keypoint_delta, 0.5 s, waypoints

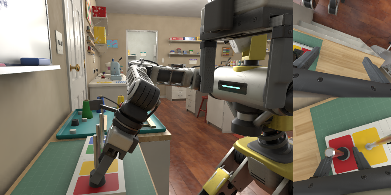R -113 248 400, -51 86 -6, -11 0 99, 52. L 122 36 257, 0 100 0, 31 0 -95, 110. Base. Camera 304, 0 18 98, 100 0 0

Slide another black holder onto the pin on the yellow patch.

R496404508500500501500499501 L500501500 B500500500
